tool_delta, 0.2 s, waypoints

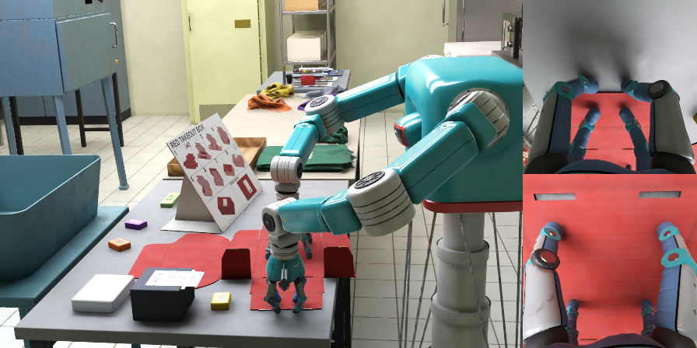R 42 701 1722, 0 100 0, 65 0 -76, 126, tips 0 -73 123, 73 0 123, 0 73 123, -73 0 123. L 24 698 1397, 0 99 16, -75 11 -66, 40, tips 0 27 123, 26 0 123, 0 -26 123, -26 0 123. Base. Camera 714, -1 28 96, 100 4 0

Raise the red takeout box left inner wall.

R502501510499500500491t500504502i495500503m500497501r503500501 L494496509500500500501t500500500i500500500m500500500r500500500 B500500500
